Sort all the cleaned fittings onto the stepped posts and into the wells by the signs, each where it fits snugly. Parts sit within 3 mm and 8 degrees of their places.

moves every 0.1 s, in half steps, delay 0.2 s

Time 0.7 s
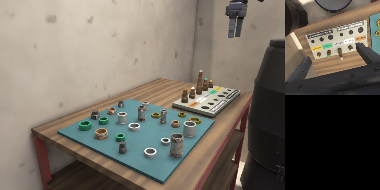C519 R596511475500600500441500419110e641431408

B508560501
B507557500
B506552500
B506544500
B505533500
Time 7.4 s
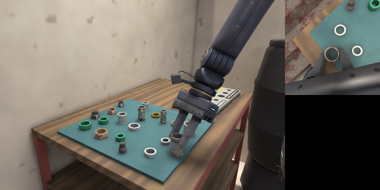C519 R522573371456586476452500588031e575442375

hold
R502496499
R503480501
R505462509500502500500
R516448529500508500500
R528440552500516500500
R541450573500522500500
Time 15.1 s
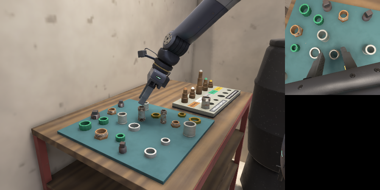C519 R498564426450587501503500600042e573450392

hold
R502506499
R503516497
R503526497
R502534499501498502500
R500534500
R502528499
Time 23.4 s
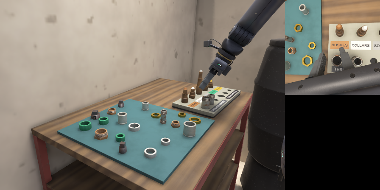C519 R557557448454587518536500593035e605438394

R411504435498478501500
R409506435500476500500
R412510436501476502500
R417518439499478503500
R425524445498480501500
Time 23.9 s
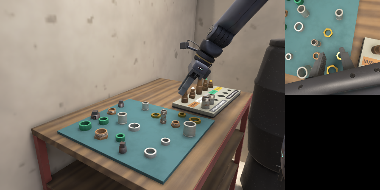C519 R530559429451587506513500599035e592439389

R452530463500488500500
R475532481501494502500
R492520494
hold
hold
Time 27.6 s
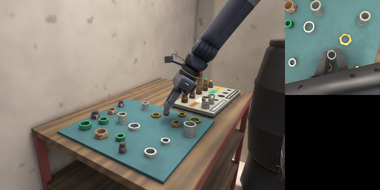C519 R522567424450586503506500600019e583444392

R579478562499516498500
R579482562499518498500
R579484562502518499500
R579484562502516499500
R582486564500516500500
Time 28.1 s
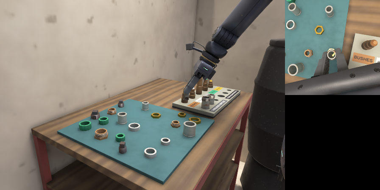C519 R543559440451587510521501598019e598439393

R581490566500518500500
R580494564502518499500
R582500564502518499500
R581510562500518500500
R571526557499516498500
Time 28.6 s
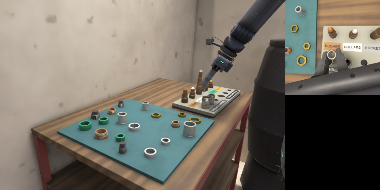C519 R565556458453586518537500593019e608439398

R559546546501512497500
R539554529502508499500
R519548513
R503530503
hold
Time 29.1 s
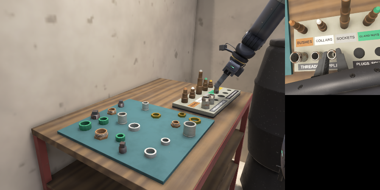C519 R583565471456587524548500588019e614445409

R499500498
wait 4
R499500498
hold
hold
R499498498
hold
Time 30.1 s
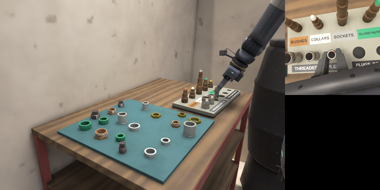C519 R583569472456587524548500587019e614447412

hold
R501502497
R501504497
R502510499
R502516499
R502520499
R500518500
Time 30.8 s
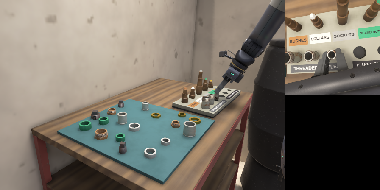C519 R583571471456587524548500588019e614448414

R499520498
R499524498
R501528497
R499530498
R501526497
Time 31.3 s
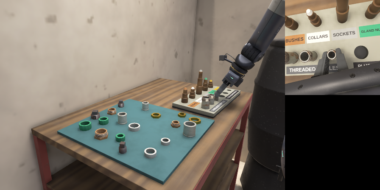C519 R583575472456586525548500587019e614450416

R501524497
R501514497
R501506497
R501504497
hold
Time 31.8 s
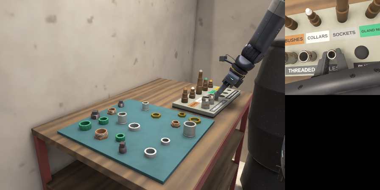C519 R583575472455586525548500588019e614451417

hold
R501504497497500499514
hold
hold
hold
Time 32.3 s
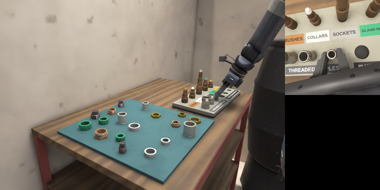C519 R583576471456586524548500587028e614451417

R499488498
R497468499
R481448494
R457436485500496500500
R434440478500492500500
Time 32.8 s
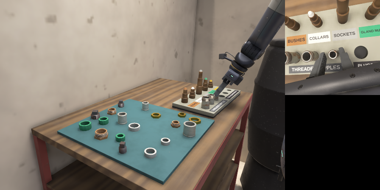C519 R583571471456587524549501587033e614449415

R415456473500490500500
R404472471500490500500
R399480468500490500500
R401488467501490502500
R398494466501490502500
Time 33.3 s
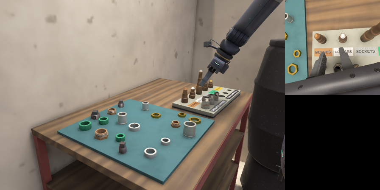C519 R561559465455587520542500591033e606442403

R398498466500490500500
R398500466500488500500
R401502467499488503500
R399502468499488503500
R396502467500490500500
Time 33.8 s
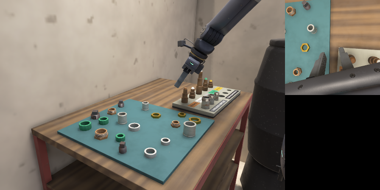C519 R533558456453587516532500595033e593444400

R398502466500490500500
R398502466501488502500
R398502466501488502500
R401502467501490502500
R399502468501490502500
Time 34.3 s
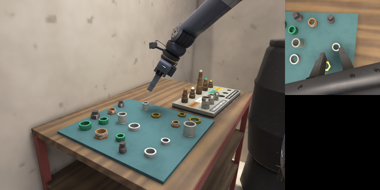C519 R505559447451587511522500598033e579449398

R401502467500490500500
R403500467498490501500
R401502467499488503500
R401508467501488502500
R405518468501490502500
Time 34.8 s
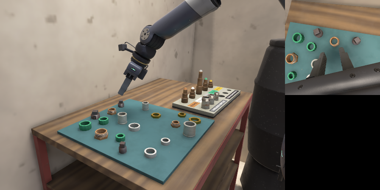C519 R477560438451587506513501599033e564459396

R415528471501492502500
R436534479500494500500
R465538488500496500500
R491526497
R500512500
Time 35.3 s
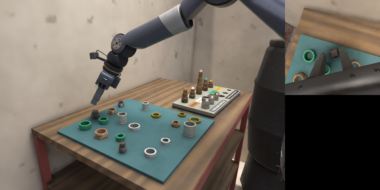C519 R454569431451587502505501600033e549477395

hold
hold
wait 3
R504496501
hold
hold
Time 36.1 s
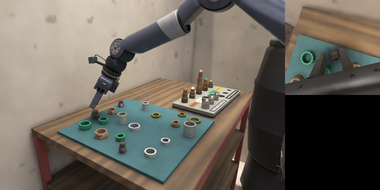C519 R454570431450587502504501600033e548478395

hold
R503512501
R500526500
R500530500
R502524499
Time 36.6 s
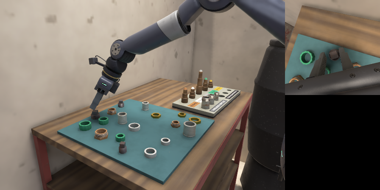C519 R454572431450587502504501600033e548479395

R504514501
hold
hold
hold
R502496499500498500467
hold
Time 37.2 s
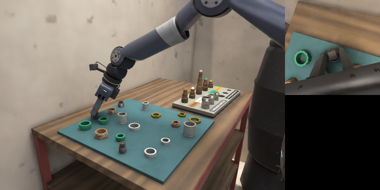C519 R454577431450587502504501600033e547482396

hold
hold
hold
hold
R504488501
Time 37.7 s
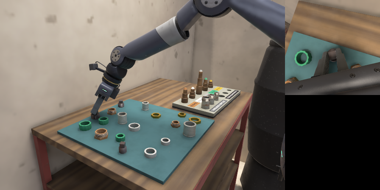C519 R454577431450587501504501600019e547482396

R507470502501502502500
R525454511501504502500
R555448520500506500500
R577450529500510500500
R589458534500512500500
R597470538500512500500
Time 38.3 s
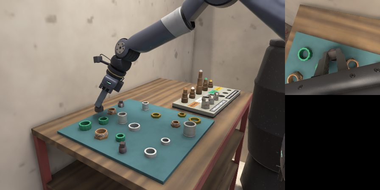C519 R459569433450586503506500600019e552473396

R599478537499512498500
R597482538499514498500
R597484540500514500500
R599484539500512500500
R599484537500512500500
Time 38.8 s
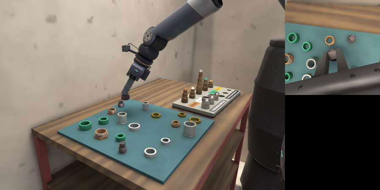C519 R485561443451587509518500598019e567458398

R599484537500512500500
R601484538499514498500
R599482537499514498500
R596484536500512500500
R597484538500512500500
